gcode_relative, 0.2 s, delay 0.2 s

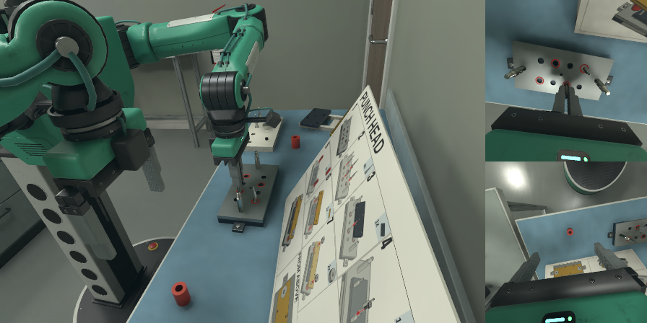R 467 -351 213, 0 0 -100, 0 100 0, 110. L 505 -68 58, -1 0 -100, -1 -100 0, 6. Base. Camera 708 -582 454, -29 79 -54, 96 26 -13

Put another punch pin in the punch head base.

T2 G91 G1 X-0.5 Y0.1 Z-4.3 A0.0 B0.0 C0.0 S0.4
